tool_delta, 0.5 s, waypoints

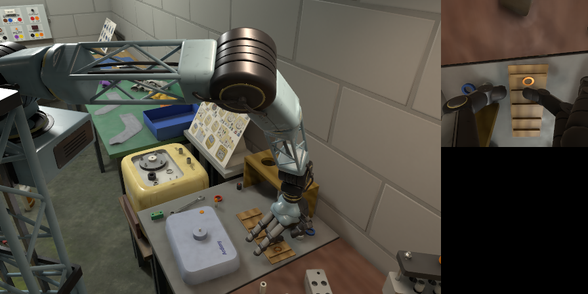R 228 827 774, 2 100 0, -94 2 -34, 28, tips 0 -26 158, 30 125 157, 0 25 160, -30 125 157. Camera 878, 0 52 85, 100 0 0

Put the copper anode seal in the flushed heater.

R495515517499500501501t500500500i500500500m500500500r500499500
